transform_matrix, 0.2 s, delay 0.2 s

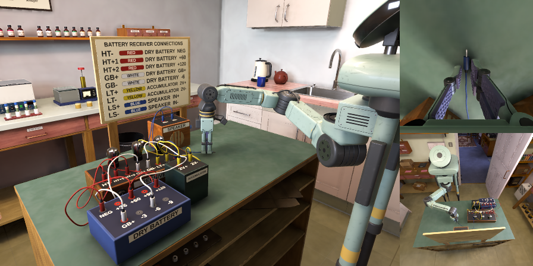R 714 120 23, 0 0 -100, -73 68 0, 18. Base. Camera -23 864 482, 68 -65 -35, -69 -73 1
matrix: -0.682 -0.731 -0.003 0.714 -0.731 0.682 -0.002 0.120 0.003 0.001 -1.000 0.023; gripper: 0.018
base: 0.000 0.000 0.000

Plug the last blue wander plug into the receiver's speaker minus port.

matrix: -0.684 -0.730 -0.002 0.714 -0.730 0.684 -0.001 0.120 0.002 0.001 -1.000 0.018
